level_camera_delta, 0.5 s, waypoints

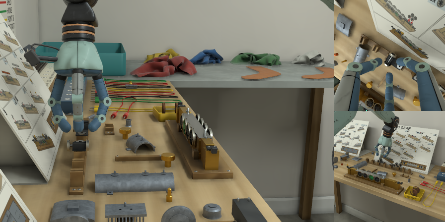R -153 228 836, 4 96 -27, -12 28 95, 38, tips 0 -27 147, 23 14 147, -23 13 146. Base. Camera 304, 1 23 97, 100 -3 0

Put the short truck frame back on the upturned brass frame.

R500535500500502501500t500500500i500500500m500500500
